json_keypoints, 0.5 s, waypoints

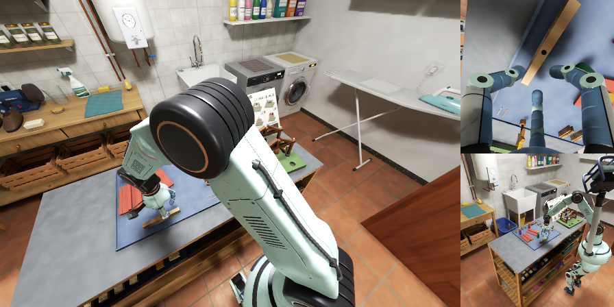R 403 272 77, 0 -1 -100, 100 -2 0, 40, tips 0 -28 147, 25 14 146, -24 14 147. Base. Camera 41 171 684, 60 -33 -73, -48 -87 0
{"arm": {"points": [403.1, 273.0, 197.1, 372.5, 272.4, 77.2, 432.5, 271.3, 77.0], "thumb": [0.0, -27.8, 146.7], "index": [24.5, 14.1, 146.1], "middle": [-24.1, 14.1, 146.9]}, "base": [0.0, 0.0, 0.000]}

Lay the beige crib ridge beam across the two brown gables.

{"arm": {"points": [402.3, 303.0, 187.3, 372.6, 303.9, 67.2, 432.9, 303.1, 67.4], "thumb": [0.0, -27.8, 146.8], "index": [24.6, 14.2, 146.1], "middle": [-24.0, 14.1, 146.9]}, "base": [0.0, 0.1, 0.000]}
